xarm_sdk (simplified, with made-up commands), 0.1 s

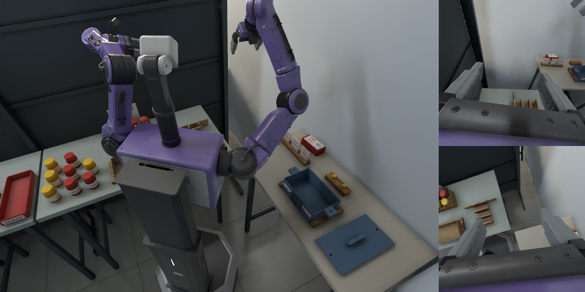R 486 -165 533, 44 28 -85, 53 -85 0, 94. L 474 279 499, 56 -76 -34, -82 -57 -8, 94. Base. Camera -470 -328 934, 68 21 -70, 26 -97 -3
right.set_servo_cartesian([485.5, -165.2, 533.1, -179.9, -31.5, 32.3])
right.set_gripper_position(850)
left.set_servo_cartesian([474.3, 279.1, 499.1, -167.3, -69.3, -67.2])
left.set_gripper_position(850)
base.move(0.0, 0.0, 0.0)

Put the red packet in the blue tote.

right.set_servo_cartesian([484.6, -165.2, 533.2, -180.0, -31.6, 32.3])
left.set_servo_cartesian([473.6, 279.1, 499.4, -167.0, -69.3, -67.4])
base.move(-0.1, 0.0, -7.1)
